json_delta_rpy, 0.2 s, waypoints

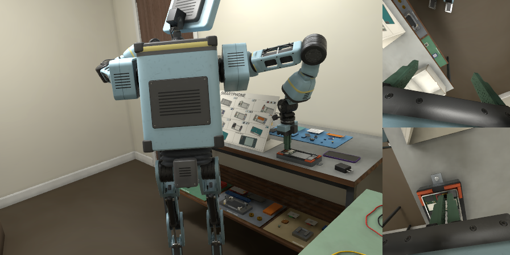R 40 -487 45, 1 0 -100, 70 -71 1, 6. L 401 163 364, 0 0 -100, 0 100 0, 110. Base. Camera -1405 -126 613, 96 7 -29, 4 -100 -9

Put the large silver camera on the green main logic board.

{"right": {"position": {"x": 7.5, "y": -24.9, "z": 18.0}, "rotation": {"roll": -0.1, "pitch": -0.5, "yaw": -0.4}, "grip": 0.16}, "left": {"position": {"x": -0.2, "y": 0.5, "z": 0.3}, "rotation": {"roll": 0.1, "pitch": -0.2, "yaw": 0.0}}, "base": {"forward": 0.5, "left": -0.1, "turn_left": 0.0}}
